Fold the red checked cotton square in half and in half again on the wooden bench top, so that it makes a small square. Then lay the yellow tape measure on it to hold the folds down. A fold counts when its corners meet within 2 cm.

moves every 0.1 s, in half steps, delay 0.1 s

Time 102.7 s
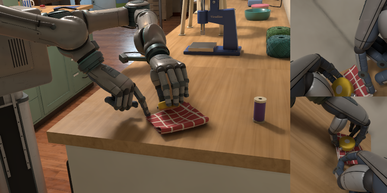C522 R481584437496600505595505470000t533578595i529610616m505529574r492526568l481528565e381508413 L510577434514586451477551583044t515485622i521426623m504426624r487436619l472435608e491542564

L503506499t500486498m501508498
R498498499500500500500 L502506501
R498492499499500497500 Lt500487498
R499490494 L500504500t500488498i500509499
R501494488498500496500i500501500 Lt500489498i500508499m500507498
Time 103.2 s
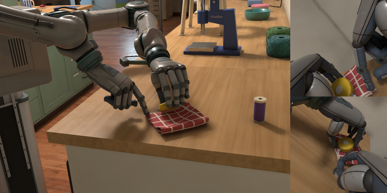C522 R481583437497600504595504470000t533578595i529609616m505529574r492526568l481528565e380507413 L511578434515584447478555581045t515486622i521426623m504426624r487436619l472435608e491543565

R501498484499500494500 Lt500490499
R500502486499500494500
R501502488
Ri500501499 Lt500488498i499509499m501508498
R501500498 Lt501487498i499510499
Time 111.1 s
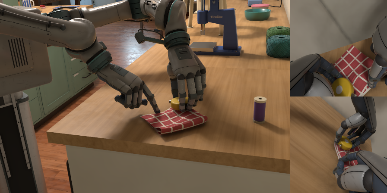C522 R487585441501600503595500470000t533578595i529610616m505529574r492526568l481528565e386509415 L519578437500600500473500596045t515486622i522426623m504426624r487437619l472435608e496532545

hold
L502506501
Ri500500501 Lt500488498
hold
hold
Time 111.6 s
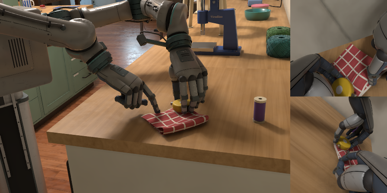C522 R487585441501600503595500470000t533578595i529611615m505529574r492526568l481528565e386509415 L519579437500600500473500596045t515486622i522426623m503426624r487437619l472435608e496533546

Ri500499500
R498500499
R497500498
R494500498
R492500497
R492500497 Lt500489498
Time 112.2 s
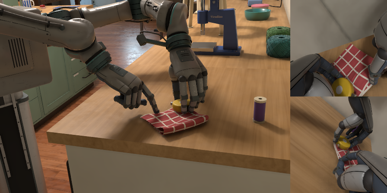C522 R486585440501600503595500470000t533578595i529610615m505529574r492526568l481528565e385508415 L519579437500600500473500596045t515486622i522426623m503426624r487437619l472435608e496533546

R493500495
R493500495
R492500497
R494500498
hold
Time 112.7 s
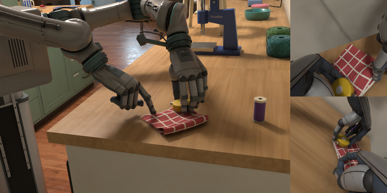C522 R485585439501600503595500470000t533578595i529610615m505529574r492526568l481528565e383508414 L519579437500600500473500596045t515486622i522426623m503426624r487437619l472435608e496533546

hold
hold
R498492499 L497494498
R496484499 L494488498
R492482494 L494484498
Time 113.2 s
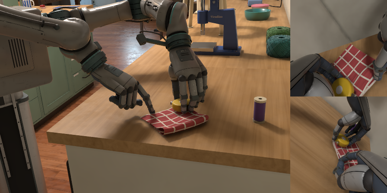C522 R484585439501600503595500470000t533578595i529610615m505529574r492526568l481528565e383508414 L519579437500600500473500596045t515486622i522426623m503426624r487437619l472435608e496533546

R489486488 L497484501
R487494484 L503482499
R486502481 L506482502
R486502481 L506484502
R487502484 L504486501
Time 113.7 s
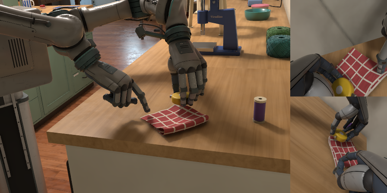C522 R481582435501600503595500470000t533578595i529610615m505529574r492526568l481528565e379506412 L519574437500600500473500596045t515486622i522426623m503426624r487437619l472435608e496531545

R492500490
L502498501
hold
hold
R501506498 L505504503
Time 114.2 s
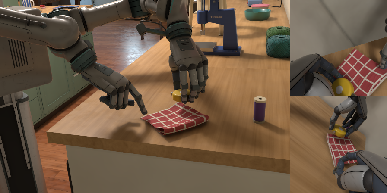C522 R479582434501600503595500470000t533578595i529610615m505529574r492526568l481528565e377507411 L520573438500600500473500596045t515486622i522426623m503426624r487437619l472435608e496531545

R501512496 L511508505
R499514497 L514512507
R501510498 L513514506
R500508500 L507514505
L502514501
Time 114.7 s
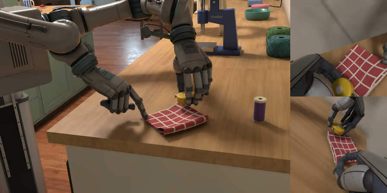C522 R480585433501600503595500470000t533578595i529610615m505529574r492526568l481528565e377508410 L522575439500600500473500596045t515486622i522426623m503426624r487437619l472435608e496532546

L498512499
R500502500 L497508498
L495506497
L492504497
L492504497
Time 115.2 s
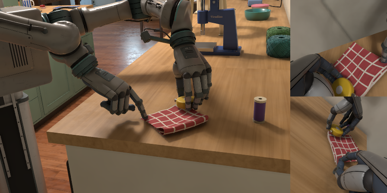C522 R479585433501600503595500470000t533578595i529610615m505529574r492526568l481528565e377508410 L522578439500600500473500596045t515486622i522426623m503426624r487437619l472435608e496532546

L492504494
L492506494
L492508497
L494508498
Ri500500501 L495506497
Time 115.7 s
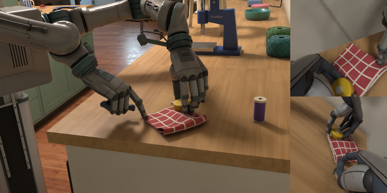C522 R479585433501600503595500470000t533578595i529610615m505529574r492526568l481528565e377508410 L520579438500600500473500596045t515486622i522426623m503426624r487437619l472435608e496532546

hold
hold
hold
hold
L497480505e501506503
Ri500499499 L490464508e498498511
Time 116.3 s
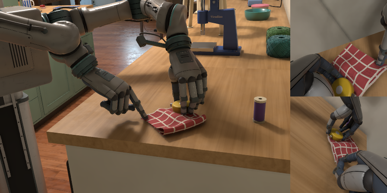C522 R479585433501600503595500470000t533578595i529610616m505529574r492526568l481528565e377508410 L519580437500600500473500596045t515486622i522426623m503426624r487437619l472435608e496532545

L471466514509498497500e497486505
Ri500501498 L450480519519496496500
L442494521527494496500
L445504520527494496500
Ri500499501 L455516516517496497500
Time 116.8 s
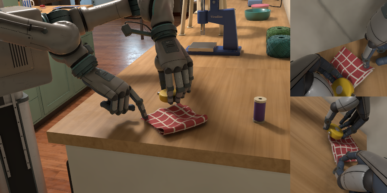C522 R479585433501600503595500470000t533578595i529611615m505529574r492526568l481528565e377508410 L512574441502600509471492595045t515486622i522426623m503426624r487437619l472435608e496529546

L470526509
L485520504
hold
hold
hold
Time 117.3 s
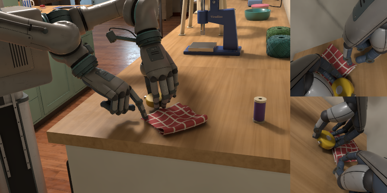C522 R479585433501600503595500470000t533578595i529610615m505529574r492526568l481528565e377508410 L503578444503598519468483593045t515486622i522426623m503426624r487437619l472435608e495528545

Ri500499501 L500506500
R500500500 L501512498
L501512498
L500510500
L500508500
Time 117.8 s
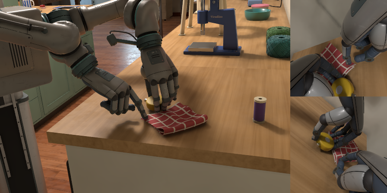C522 R479585433501600503595500470000t533578595i529610616m505529574r492526568l481528565e377508410 L503580444503598519468483593045t515486622i522426623m503426624r487437619l472435608e496528545

hold
L500504500
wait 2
Ri499499500 L498502499
L495502497
L492502494
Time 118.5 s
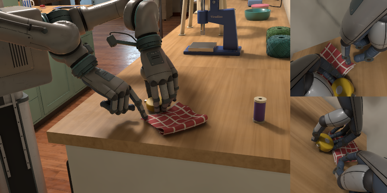C522 R479585433501600503595500470000t533578595i529610616m505529574r492526568l481528565e377508410 L503580444503598519468483593045t515486623i521426623m503427624r487437619l472435608e496529545

L490502493
L490502493
L490502493
Ri501500500
hold
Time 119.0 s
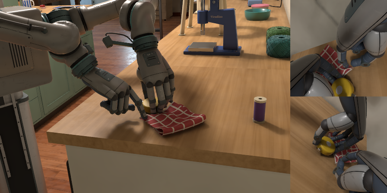C522 R479585433501600503595500470000t533578595i528610616m505529574r492526568l481528565e377508410 L500580442503598519468483593045t515486623i521426623m503427624r487437619l472435608e496528543

Ri501501500
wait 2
L497502498503496495500
L495502497506490487500
L494502498506482487500e499488480
L494502498505476493500
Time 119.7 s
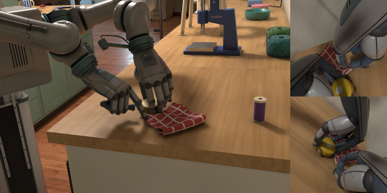C522 R479585433501600503595500470000t533578595i529610616m505529574r492526568l481528565e377508410 L500580442508597522462483591045t515486623i521426623m503427624r487437619l472435608e495526542

L497502498501482498500
hold
Ri501500499
hold
hold
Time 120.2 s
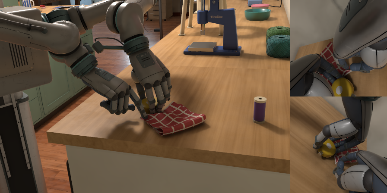C522 R479585433501600503595500470000t533578595i529610615m505529574r492526568l481528565e377508410 L499580442507597523453483587045t515486623i521426623m503427624r487437619l472435608e495524539

L502498501
L503494502498504503500
Ri500500501 L508482503494508505500
L514470500490512508500
L524468490484514509500
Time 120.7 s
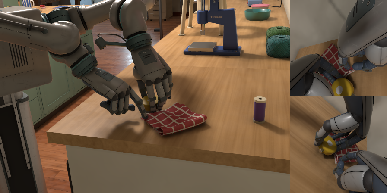C522 R479585433501600503595500470000t533578595i530610615m505529574r492526568l481528565e377508410 L500579442506598521456484588045t515486623i521426623m503427624r487437619l472435608e495525541

L532478478480516508500
Ri499500500 L539488468481516506500
L542494463483514503500
L535496466486510503500e506518487
L525498474489508502500e505514489
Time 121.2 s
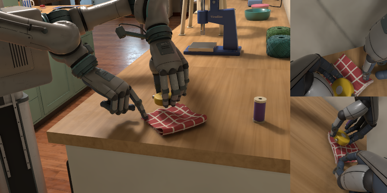C522 R479585433501600503595500470000t533578595i529611616m505529574r492526568l481528565e377508410 L508574435501600505470495595045t515486623i521426623m503427624r487437619l472435608e496528543

L515500486493504503500
Ri500499500
hold
hold
L507498507501514498500
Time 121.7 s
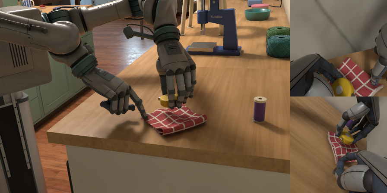C522 R479585433501600503595500470000t533578595i529610615m505529574r492526568l481528565e377508410 L512573432500600500473500596045t515486623i521426623m503427624r487437619l472435608e496530541

L515498513502530497500
L519498515502534497500
L519498515504536498500
L519498515505536496500
L517498514505534496500
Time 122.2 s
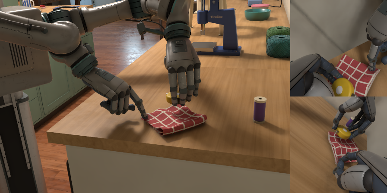C522 R479585433501600503595500470000t533578595i529610615m505529574r492526568l481528565e377508410 L516573435503600503500497600045t515486623i521426623m503427624r487437619l472435608e497531542

L517498514504534498500
L517498514504536498500
L515498513505534496500
L510500510505534496500
L509500508504536498500e503508475
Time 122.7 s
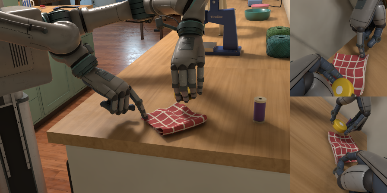C522 R479585433501600503595500470000t533578595i529610615m505529574r492526568l481528565e377508410 L520572439507600505532493594045t515486623i521426623m503427624r487437619l472435608e497532538

L512502508504536498500e501512477
L513502509503534495500
L514502512502534494500
L513504513502534494500
L514506515502534494500
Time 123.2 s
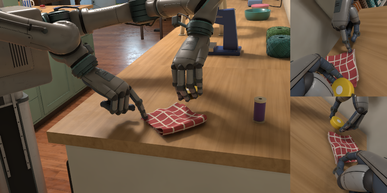C522 R479585433501600503595500470000t533578595i529610615m505529574r492526568l481528565e377508410 L523573442512599505558489580045t515486623i521426623m503427624r487437619l472435608e498534532

L515510513502534494500
L514512515502534494500
L513512513502534494500
L511510512501532496500
Ri500500501 L507506507501520496500
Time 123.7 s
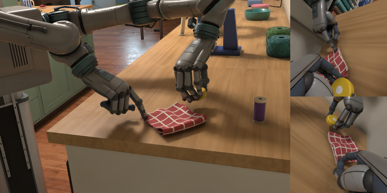C522 R479585433501600503595500470000t533578595i529610615m505529574r492526568l481528565e377508410 L528575446519598501582484555045t515486623i521426623m503427624r487437619l472435608e498534528

hold
hold
L496504495
R500502500i500499500 L493510493
L495512494
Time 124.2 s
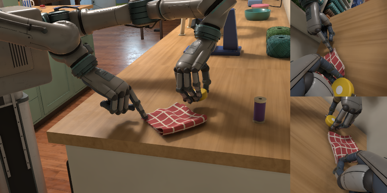C522 R479585433501600503595500470000t533578595i529610616m505529574r492526568l481528565e377508410 L528576446521598500585482550045t515486623i521426623m503427624r487437619l472435608e498535527

R500502500i500500499 L495510497
L495506497
L493502495
L490502493
L490502493
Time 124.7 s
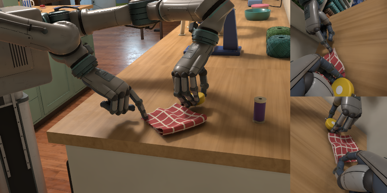C522 R479585433501600503595500470000t533578595i529611615m505529574r492526568l481528565e377508410 L526578445520598500585482550045t515486623i522426623m503427624r487437619l472435608e498535526

L492504494
L492506494
L493508495
Ri500499501 L493508495
L495506497
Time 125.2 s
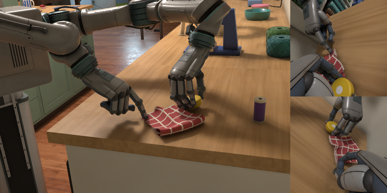C522 R479585433501600503595500470000t533578595i529611615m505529574r492526568l481528565e377508410 L524580443521598500585482550045t515486623i522426623m503427624r487437619l472435608e498535526

L498506499
hold
Ri500499500 L500500500
hold
Ri500498500
L500500500
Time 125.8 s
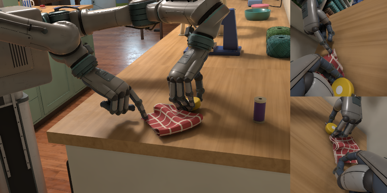C522 R479585433501600503595500470000t533578595i529610615m505529574r492526568l481528565e377508410 L523581443520598500585482550045t515486623i522426623m503427624r487437619l472435608e498536526

R500500500
R500494500i500499501 L500500500503500502500
R501488503 L501502498507498505500
R504488508i500500501 L501502498507498505500
R509492516i500501500
R511498520
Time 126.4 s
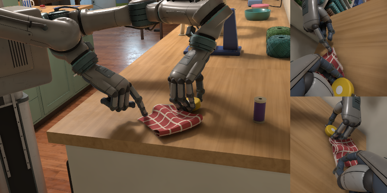C522 R480583434501600503595500470000t533578595i529609616m505529574r492526568l481528565e377507411 L523581442518598504585483550045t515486623i522426623m503427624r487437619l472435608e497535524

R510502517 L500502500
R506508509
R502512504
R500510500
R500506500
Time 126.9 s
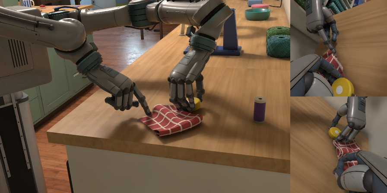C522 R482584437501600503595500470000t533578595i529610616m505529574r492526568l481528565e380507412 L523581442518598504585483550045t515486623i522426623m503427624r487437619l472435608e497535524

hold
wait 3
L503500502
Ri500499500 L506502502
R501502498 L509502504
L509502504
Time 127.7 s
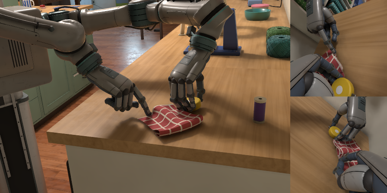C522 R482585437501600503595500470000t533578595i529611616m505529574r492526568l481528565e380507412 L524581443518598504585483550045t515486623i522426623m503427624r487437619l472435608e497535524

R501502496i500499500 L511502505
L511502505
hold
hold
hold
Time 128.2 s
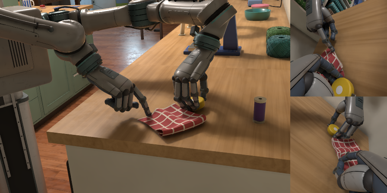C522 R482585437501600503595500470000t533578595i529610615m505529574r492526568l481528565e380508412 L526581444518598504585483550045t515486623i522426623m503427624r487437619l472435608e497536524

hold
R501494498
R498490499
R492488497
R485490497
R481498496i500501500
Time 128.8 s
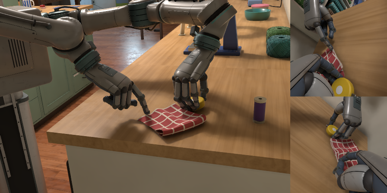C522 R481583436501600503595500470000t533578595i529610615m505529574r492526568l481528565e379507412 L526581444518598504585483550045t515486623i522426623m503427624r487437619l472435608e497535524

R482504495
R488504497
hold
hold
hold
R495502494
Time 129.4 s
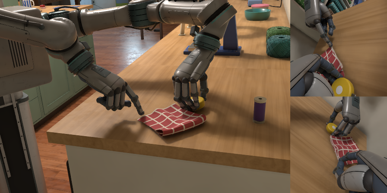C522 R477583435501600503595500470000t533578595i529611615m505529574r492526568l481528565e376506411 L526581444518598504585483550045t515486623i522426623m503427624r487437619l472435608e497535524

R488504489
R490508490
R498510496
R501510498
R502506501
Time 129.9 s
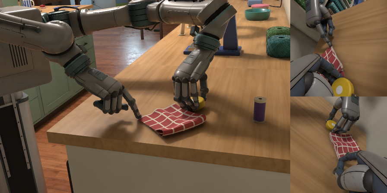C522 R475585434501600503595500470000t533578595i529611615m505529574r492526568l481528565e374506410 L526581444518598504585483550045t515486623i522426623m503427624r487437619l472435608e497536524

R503504502
R505502503
R509502504i500499500
R511502505
R511502505
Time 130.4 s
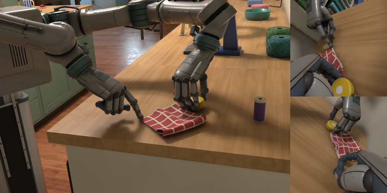C522 R477585434501600503595500470000t533578595i529611615m505529574r492526568l481528565e376507410 L526581444518598504585483550045t515486623i522426623m503427624r487437619l472435608e497535524

R509502504i500499501
hold
hold
R502502501
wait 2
R503502499
R506502502
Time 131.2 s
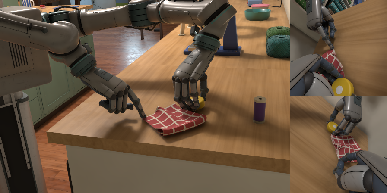C522 R478585435501600503595500470000t533578595i529610616m505529574r492526568l481528565e377507411 L526581444518598504585483550045t515486623i522426623m503427624r487437619l472435608e497535524

R508502503
R508502503
hold
hold
Ri501500499
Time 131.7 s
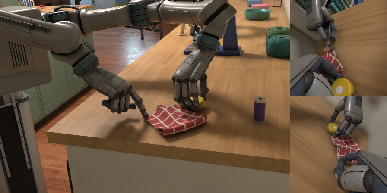C522 R480585436501600503595500470000t533578595i529610616m505529574r492526568l481528565e379507411 L526581444518598504585483550045t515486623i522426623m503427624r487437619l472435608e497535524

hold
L502502501
L506502502e500510500
L509502504
Ri500500501 L511502505
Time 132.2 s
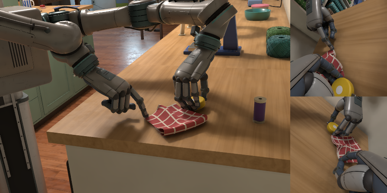C522 R480586436501600503595500470000t533578595i529610615m505529574r492526568l481528565e379507411 L527581444518598504585483550045t515486623i522426623m503427624r487437619l472435608e498536524

L511502505
Ri499499501 L513502506
L511502505
L508502503
hold
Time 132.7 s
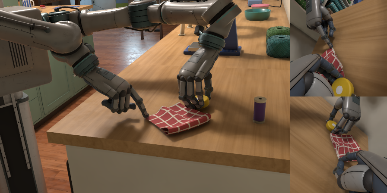C522 R480585436501600503595500470000t533578595i529611616m505529574r492526568l481528565e379507411 L529581446518598504585483550045t515486623i522426623m503427624r487437619l472435608e497537523

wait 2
R500496500
R501490503
R504488515
R511488530
R522494535
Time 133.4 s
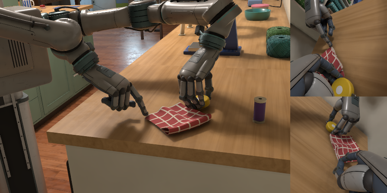C522 R480584437501600503595500470000t533578595i529610616m505529574r492526568l481528565e379507412 L530581446518598504585483550045t515486623i522426623m503427624r487437619l472435608e497537523

R532502534
R536508525i500501500
R534510514
R521506505
hold
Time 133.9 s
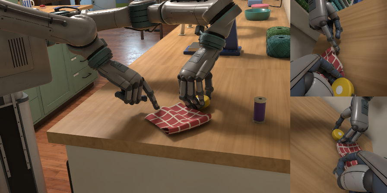C522 R488584444500600503595501470000t533578595i529611616m505529574r492526568l481528565e387508417 L530581446518598504585483550045t515486623i522426623m503427624r487437619l472435608e497537523

hold
Ri500500499
R501500498
R503500495
R504500491
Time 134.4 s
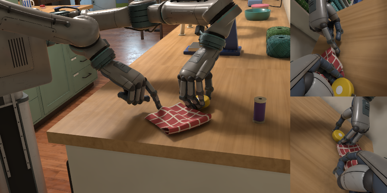C522 R489584444501600503595500470000t533578595i529611615m505529574r492526568l481528565e388508417 L530581446518598504585483550045t515486623i522426623m503427624r487437619l472435608e497537523

R505500489i500500501
R505500489
R505500489
R504502491
R502504497
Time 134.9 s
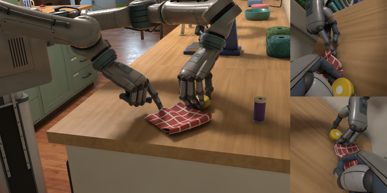C522 R490584442501600503595500470000t533578595i529611616m505529574r492526568l481528565e388509417 L530581446518598504585483550045t515486623i522426623m503427624r487437619l472435608e497537523

R501506498
R502506501
R500506500
R500504500
hold
